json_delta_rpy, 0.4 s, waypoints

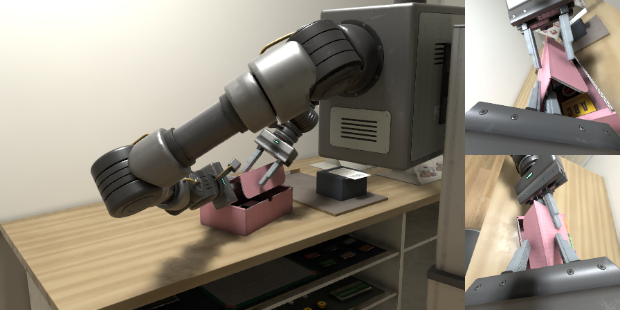R 472 -19 141, 29 61 -74, 90 9 43, 52. L 508 28 125, 34 -92 -18, -54 -3 -84, 9. Base. Camera -383 914 492, 69 -69 -23, -71 -70 -3

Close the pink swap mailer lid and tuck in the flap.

{"right": {"position": {"x": 1.4, "y": 5.4, "z": -8.9}, "rotation": {"roll": 0.9, "pitch": -8.2, "yaw": 0.9}, "grip": 0.46}, "left": {"position": {"x": -4.5, "y": -1.1, "z": -5.8}, "rotation": {"roll": 0.5, "pitch": -2.9, "yaw": -0.3}, "grip": 0.00}}
